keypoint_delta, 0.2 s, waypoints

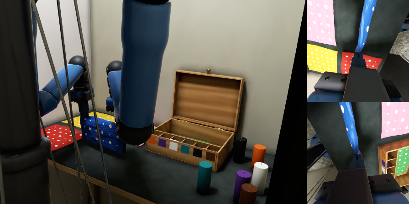R -115 374 968, 5 99 10, 54 -12 83, 2. L -285 375 1078, 6 99 10, -54 11 -83, 2. Base. Camera 527, 1 27 96, 100 -4 0

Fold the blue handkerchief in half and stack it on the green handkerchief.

R521473499509498515503497508 L518473497509499514504498506 B500500500
